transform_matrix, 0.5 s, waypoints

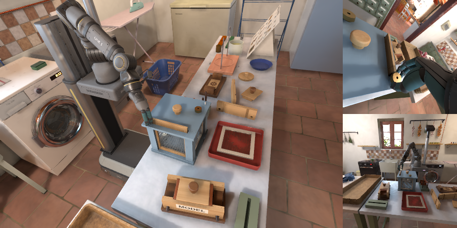R 500 -278 193, 0 0 -100, 72 -69 0, 22, tips 13 22 105, 20 59 105, 5 56 106. Base. Camera 831 -668 659, -37 64 -67, 90 42 -10
matrix: 0.692 0.722 -0.003 0.500 0.722 -0.692 0.003 -0.278 0.000 -0.004 -1.000 0.193; gripper: 0.022; thumb: 0.013 0.022 0.105; index: 0.020 0.059 0.105; middle: 0.005 0.056 0.106
base: 0.000 0.000 0.000

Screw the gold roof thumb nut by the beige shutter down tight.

matrix: 0.939 0.343 0.000 0.500 0.343 -0.939 0.006 -0.278 0.002 -0.005 -1.000 0.193; gripper: 0.005; thumb: 0.014 0.033 0.102; index: 0.019 0.054 0.104; middle: 0.005 0.048 0.103
